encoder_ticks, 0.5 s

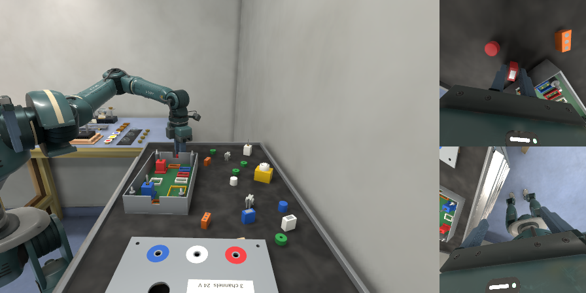R joints 127 7 -81 96 -52 97 -85, 284 52 1300, 0 0 -100, 0 -100 0, 110. L joints 66 130 -71 118 -77 83 -113, 171 554 1109, 0 2 -100, 98 -21 -1, 27. Torso joints 494. Base. Camera 799 80 1457, -63 69 -37, 73 68 3
3493,2123,1128,3146,1460,3153,1086,110,2797,3533,1236,3395,1167,2987,766,27,494,0,0,2048

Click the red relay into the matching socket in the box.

3492,2123,1128,3146,1460,3153,1086,110,2797,3533,1236,3395,1167,2987,765,6,494,0,0,2048
